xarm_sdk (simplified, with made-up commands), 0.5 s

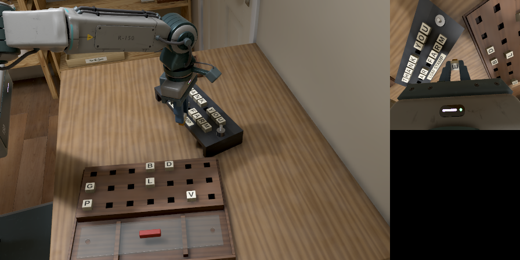R 618 -218 105, 0 -1 -100, -63 -78 1, 19. Camera 448 -896 697, 21 70 -68, 95 -31 -2
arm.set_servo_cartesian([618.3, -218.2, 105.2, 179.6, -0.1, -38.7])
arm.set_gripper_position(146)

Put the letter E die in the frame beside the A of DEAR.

arm.set_servo_cartesian([641.4, -79.7, 102.7, 179.7, 0.1, -72.8])
arm.set_gripper_position(69)
